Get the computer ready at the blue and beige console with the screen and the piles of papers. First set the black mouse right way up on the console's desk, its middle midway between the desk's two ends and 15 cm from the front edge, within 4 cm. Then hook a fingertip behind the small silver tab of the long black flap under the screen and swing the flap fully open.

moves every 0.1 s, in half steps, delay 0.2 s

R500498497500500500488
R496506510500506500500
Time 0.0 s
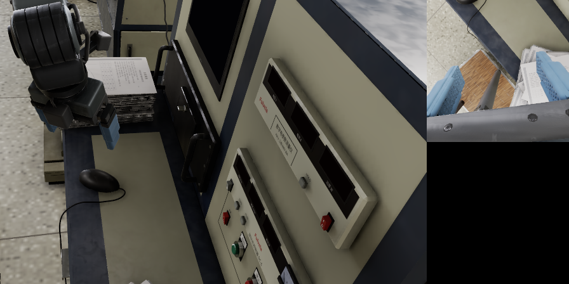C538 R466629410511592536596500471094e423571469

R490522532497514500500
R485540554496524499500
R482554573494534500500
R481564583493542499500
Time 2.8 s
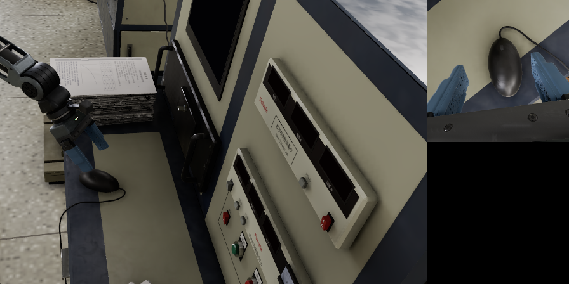C538 R457708482558580484473500404082e341629511

R516552488
R511548491
R505536494
R503520497
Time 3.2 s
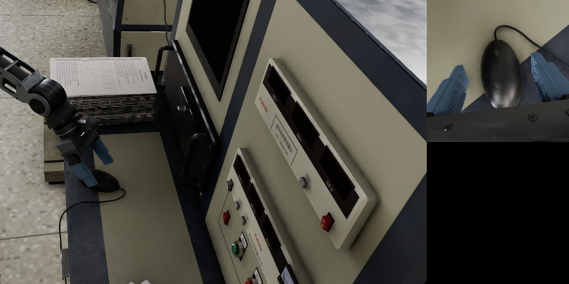C538 R460719479557580483472499404082e346637510

R501506499
hold
R500498497500500500472
hold
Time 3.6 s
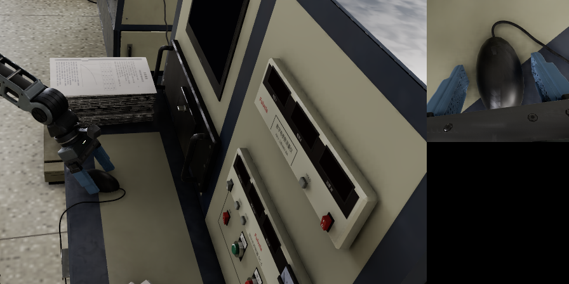C538 R461723479557580483472499404082e347641508

hold
hold
hold
hold
hold
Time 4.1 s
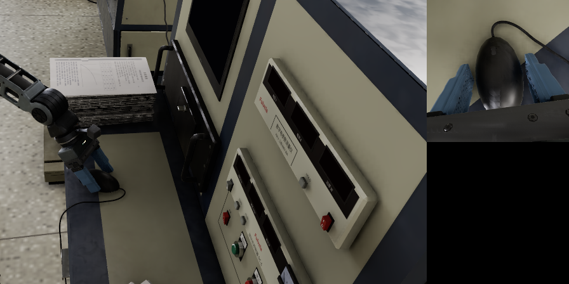C538 R461723479557580483472499404063e347642508

hold
hold
R500496500501500501490
R500494497
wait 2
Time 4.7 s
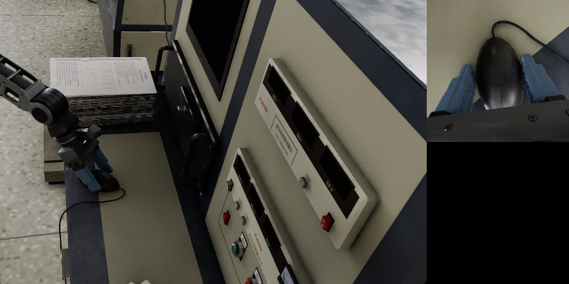C538 R461723479557581483472500404061e347641508

hold
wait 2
R505478491
R518462481
R539460460
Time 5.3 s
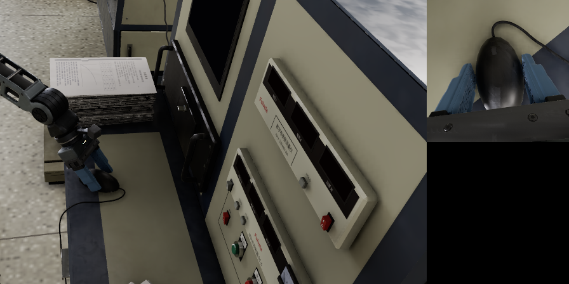C538 R461723478557581483472500404061e348641509

R556470442e557510498
R564484434e570522491
R565500435e572534484
R556516445e561540480
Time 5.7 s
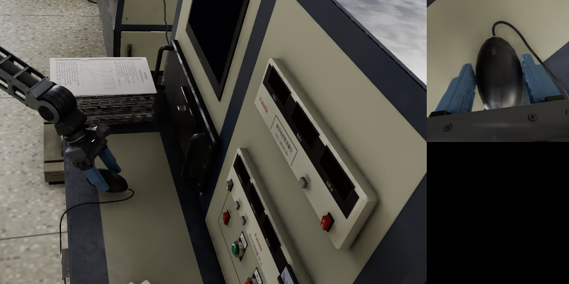C538 R469716471557581483472500404061e355641509

R541526459e544536481
R523528475e526528486
R509522487e511520491
R503512494e501510496
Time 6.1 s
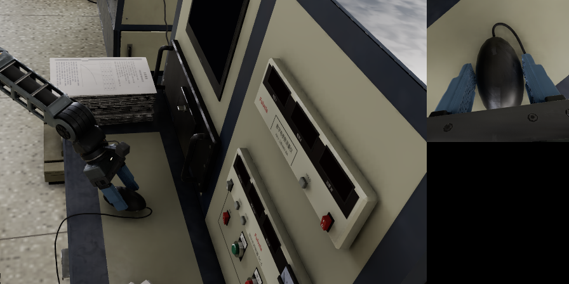C538 R481720460556581483472500404061e369649505

Re499502499
hold
R499496499
R499496499500500500517
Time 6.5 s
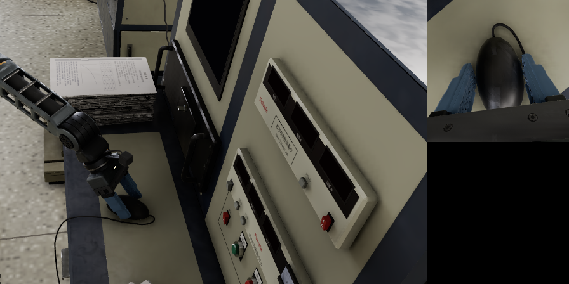C538 R482723458557581483472500404061e371651504

hold
hold
hold
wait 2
R499492499
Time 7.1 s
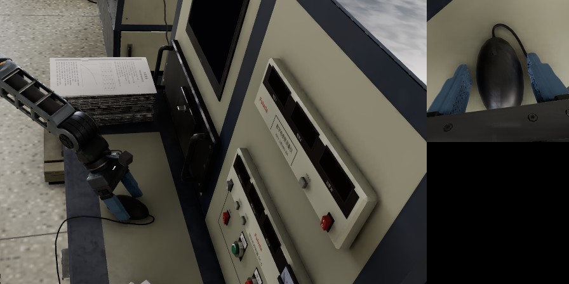C538 R482723458557581483472500404077e370651504

R496472502
R492448506499498499460
R489430517494486500460
R491422527487472502460e474474514
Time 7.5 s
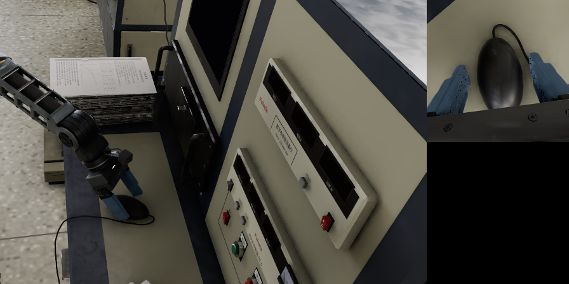C538 R482721458557581483472500404078e370650504

R496424534479458502460
R499432537472446501460
R502440540470442500465
R506444541469442499500
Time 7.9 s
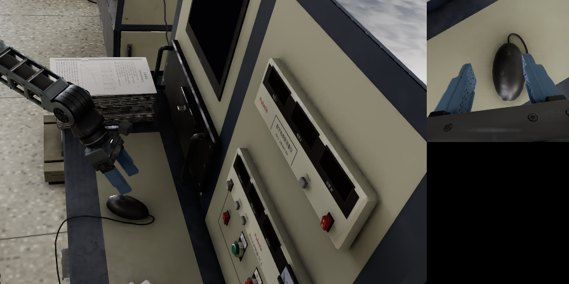C538 R480706464559580487492490401057e364645507

R507450542467442497500
R509454543469442496500
R512456546469442496500
R515458546467444494500
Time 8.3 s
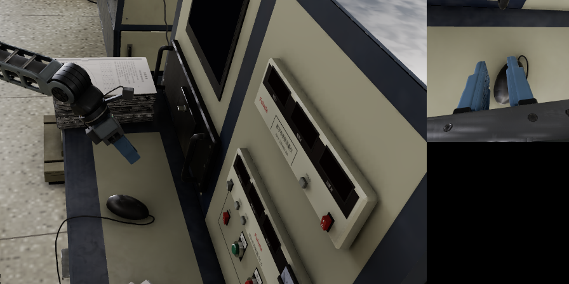C538 R481694474564577495534467412022e359652505

R518460546467444492500
R519462547467444489500
R522464550465444487500e514526485
R525464553464446486500
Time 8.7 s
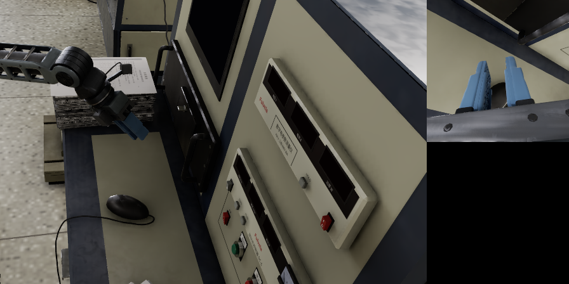C538 R484685484567574505563446445022e359659502

R531466552464448486500
R533472552467450486500
R534480542474460487500
R530488533480470490500
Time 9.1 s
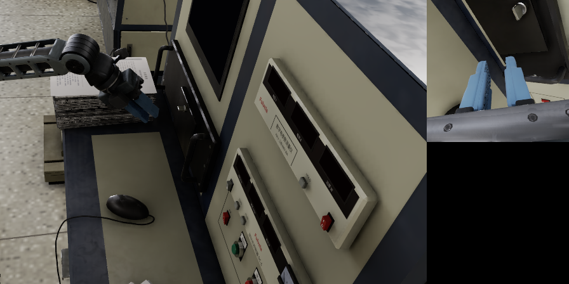C538 R490678496571570513571430490022e364664498

R518492516488484495500
R504494504497494497500
hold
hold
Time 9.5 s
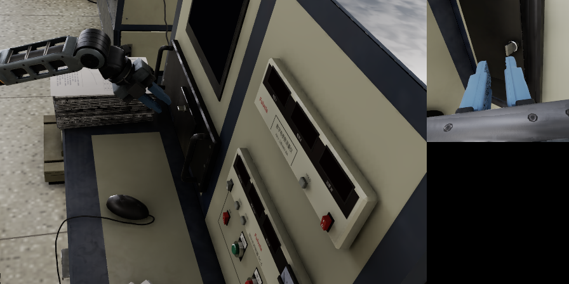C538 R496676504572567518565426518022e370667496

hold
hold
R513502501
R533512508501502501500
R542518511501504501500
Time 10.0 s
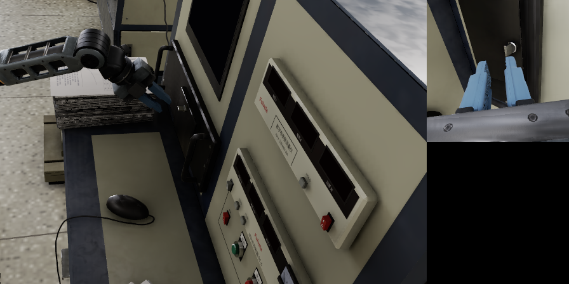C538 R495676504572567519564425518022e370667496

R537516510
R526512507
R514510502
R506510500
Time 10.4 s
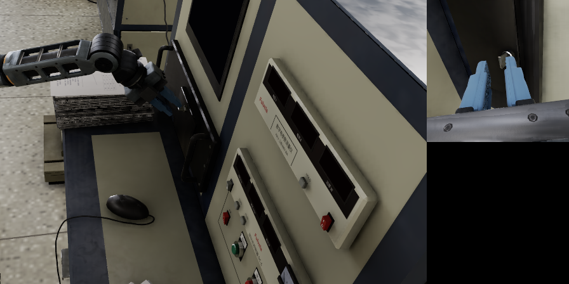C538 R503679506572567518565426516022e376666495

R501510499
R497508497
R490508496501500499500
R484510494
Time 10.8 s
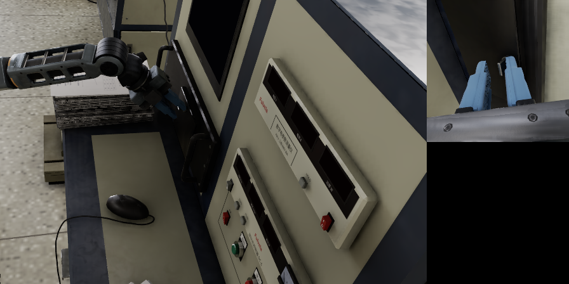C538 R505682507572567518565425516023e377666494

R477512492500498500500
R470516491500498497500
R466520490500500497500
R463526490500500497500
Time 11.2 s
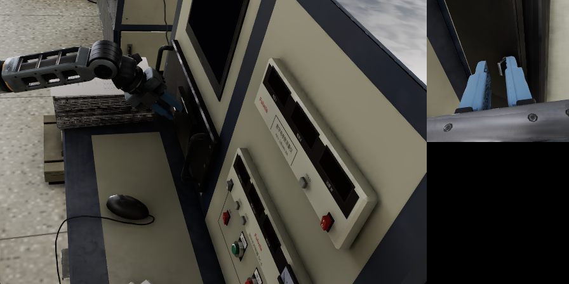C538 R502682506574564519563423515023e373670493

R461532489500500497500
R463538490501500496500
R464542492501500496500
R469548493498498496500
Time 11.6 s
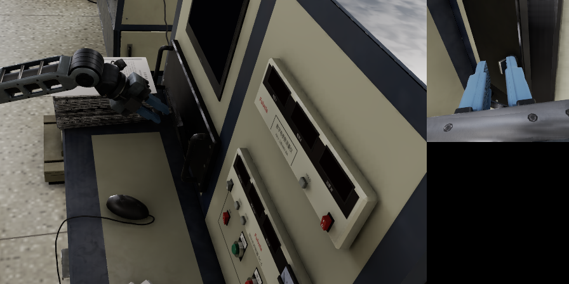C538 R494685504578559520558420514023e364678489

R473550494498498496500
R477552495500498497500
R483552495500500497500
R487554496500500497500
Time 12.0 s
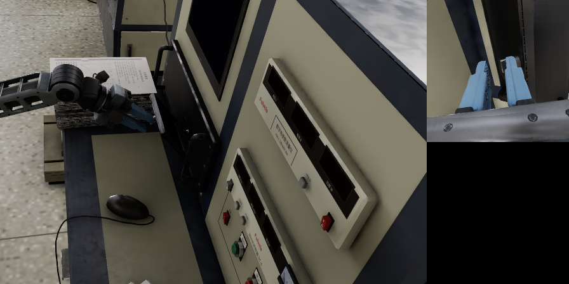C538 R486692502582553521552415512023e353688481

R490554499500500494500
R494554500500498494500
R497554500501498496500
R501554501501498496500
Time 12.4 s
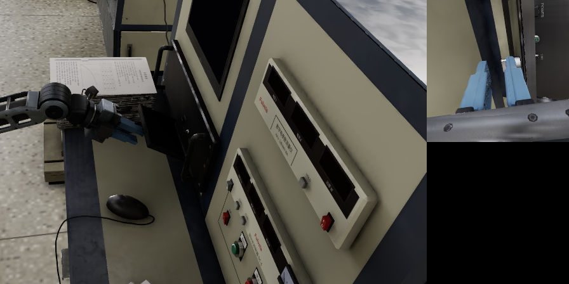C538 R481702501585549521547413511022e347696471

R503550503500500494500
R507542504501500493500
R507534504
R507526504501498499500
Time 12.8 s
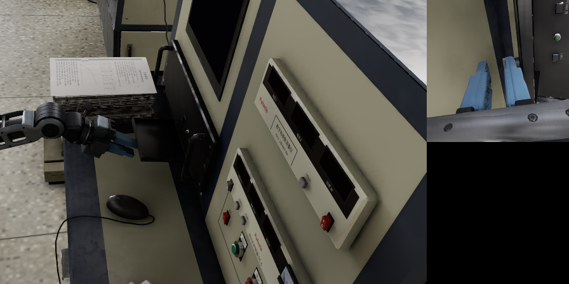C538 R480712500587544522543410511021e344701463

R507518504501498499500
R506512503
R506510503500500500500
hold
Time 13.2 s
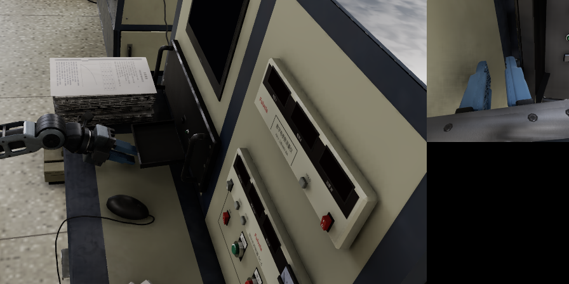C538 R480718501589540523539409509023e344703460

hold
hold
R488500495
R470490491497498506500e474500493
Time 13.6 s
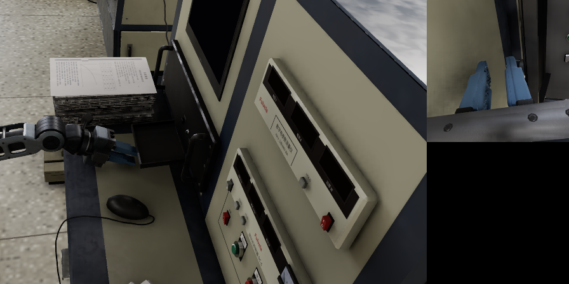C538 R481718501589539523538408509023e343703460

R458464486495500514500
R456442486494500524540
R464424489490500534540
R476416491489500539540e525442594
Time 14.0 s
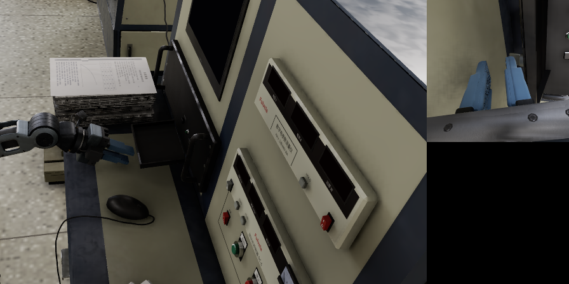C538 R475716499587544522543410511022e339702459

R486418492490500537540
R491426495493500531540
R496438496495500523540
R498454496496500516540
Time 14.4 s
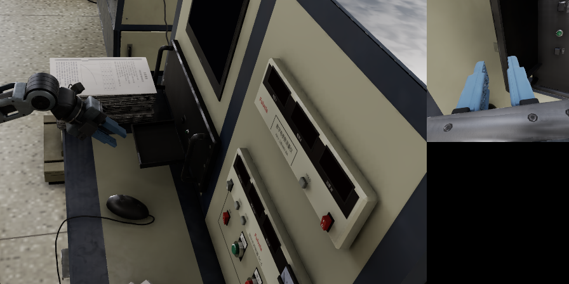C538 R469700498573566519564425517032e343692476

R500474497498500509540
R500490497499500501535
hold
hold
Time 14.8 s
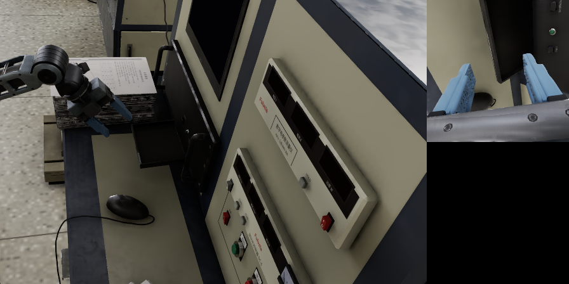C538 R468691498563575517573434520068e349683486

hold
hold
hold
hold
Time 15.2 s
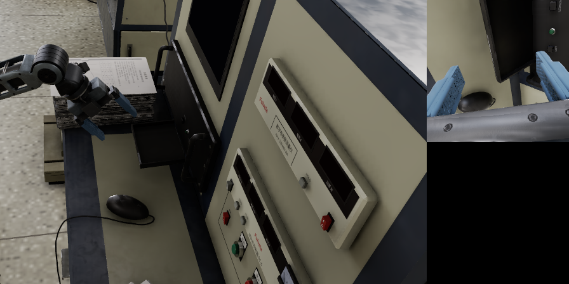C538 R468691498564575517573434520094e349683486

hold
hold
hold
hold
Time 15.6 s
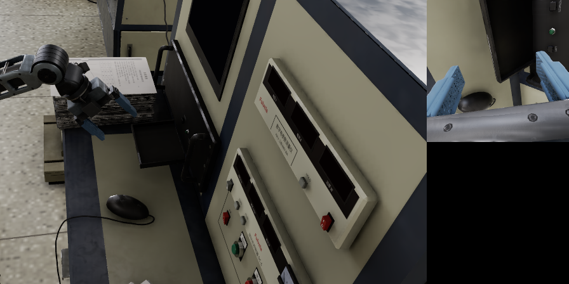C538 R468691498564575517572434520094e349683486

hold
hold
hold
hold
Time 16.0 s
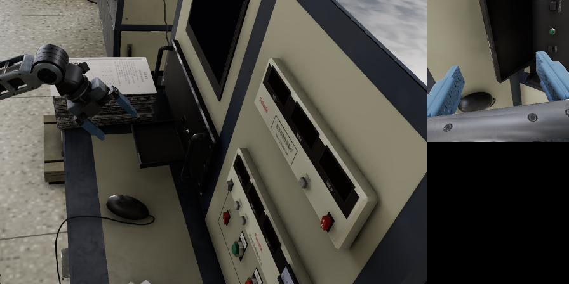C538 R468691498564575517572434520094e349683486

done
